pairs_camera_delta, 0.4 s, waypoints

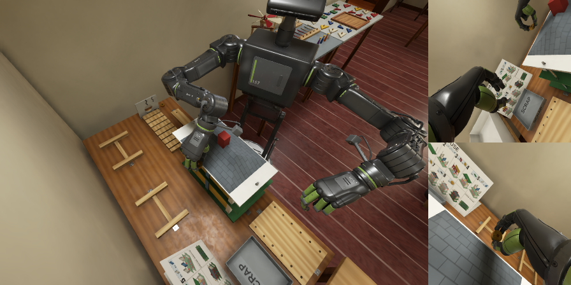R -57 75 688, -3 58 81, -61 64 -48, 22, tips 15 28 124, 24 65 125, 6 64 125, -10 43 56, -22 42 51. L 273 173 537, -22 74 63, 95 3 30, 21, tips 15 -29 124, 24 -64 126, 7 -65 125, -10 -41 66, -22 -39 60. Base. Camera 939, 4 -57 -82

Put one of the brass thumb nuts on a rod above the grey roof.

R: position x=+109 y=+22 z=-31 rotation rx=+0.4 ry=-11.9 rz=-16.4 grip=-15 thumb thumb_x=+0 thumb_y=+12 thumb_z=-3 index index_x=-1 index_y=-5 index_z=-1 middle middle_x=+0 middle_y=-8 middle_z=-4 ring ring_x=+0 ring_y=+0 ring_z=-1 little little_x=+1 little_y=-1 little_z=+1 | L: position x=+0 y=+0 z=+0 rotation rx=+0.0 ry=+0.1 rz=+0.0 grip=+1 thumb thumb_x=+0 thumb_y=+1 thumb_z=+0 index index_x=+0 index_y=-1 index_z=+0 ring ring_x=+0 ring_y=+0 ring_z=+0 little little_x=+1 little_y=+0 little_z=+0 | base forward=+0 left=+0 turn_left=+0.0
